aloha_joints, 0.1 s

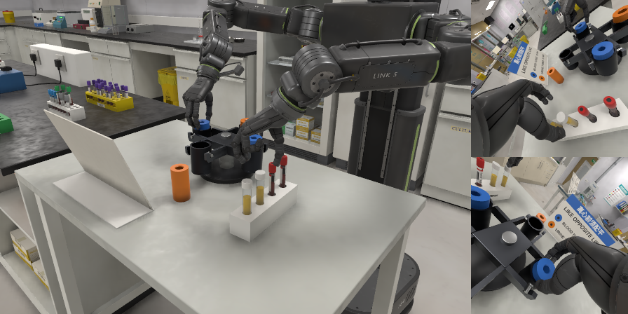R joints 107 52 -119 110 64 -47 56, 554 -192 920, 0 0 -100, 97 26 0, 39, tips 13 13 105, 20 64 106, 6 64 105, -9 36 47, -18 35 43. L joints 90 33 -92 66 110 -56 -33, 645 126 945, 0 0 -100, -50 87 0, 53, tips 12 -6 104, 20 -72 105, 6 -72 105, -8 -34 55, -17 -32 50. Torso joints 674. Base. Camera 1102 586 1241, -59 -69 -41, -75 66 -1
[1.569, 0.570, -1.601, 1.147, 1.919, -0.977, -0.581, 0.66, 0.012, -0.006, 0.104, 0.020, -0.072, 0.105, 0.006, -0.072, 0.105, -0.008, -0.034, 0.055, -0.017, -0.032, 0.050, 1.876, 0.914, -2.073, 1.919, 1.109, -0.815, 0.976, 0.48, 0.013, 0.013, 0.105, 0.020, 0.064, 0.106, 0.006, 0.064, 0.105, -0.009, 0.036, 0.047, -0.018, 0.035, 0.043, 0.674, 0.000, 0.000, 0.000]

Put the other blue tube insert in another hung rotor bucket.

[1.569, 0.570, -1.601, 1.147, 1.919, -0.977, -0.581, 0.66, 0.012, -0.007, 0.104, 0.020, -0.072, 0.105, 0.006, -0.072, 0.105, -0.008, -0.034, 0.055, -0.018, -0.033, 0.050, 1.911, 0.898, -2.051, 1.901, 1.176, -0.844, 0.938, 0.54, 0.013, 0.010, 0.105, 0.020, 0.068, 0.106, 0.006, 0.068, 0.105, -0.009, 0.036, 0.047, -0.018, 0.035, 0.043, 0.674, 0.000, 0.000, 0.000]
